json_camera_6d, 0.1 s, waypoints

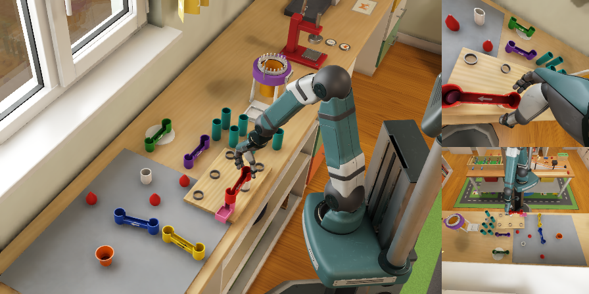R 87 79 2010, 7 89 45, -51 -35 78, 66, tips 15 6 124, 21 87 126, 4 87 125. Base. Camera 1573, 5 -72 -70
{"arm": {"position": [0.087, 0.079, 2.010], "rotation": [-0.856, 0.285, -0.431, -0.512, -0.353, 0.783], "gripper": 0.066, "thumb": [0.015, 0.006, 0.124], "index": [0.021, 0.087, 0.126], "middle": [0.004, 0.087, 0.125]}, "base": [0.000, 0.000, 0.000]}

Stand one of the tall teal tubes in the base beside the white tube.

{"arm": {"position": [0.087, 0.074, 2.007], "rotation": [-0.861, 0.278, -0.427, -0.505, -0.354, 0.787], "gripper": 0.066, "thumb": [0.015, 0.006, 0.124], "index": [0.021, 0.088, 0.125], "middle": [0.004, 0.087, 0.125]}, "base": [0.001, 0.000, 0.000]}
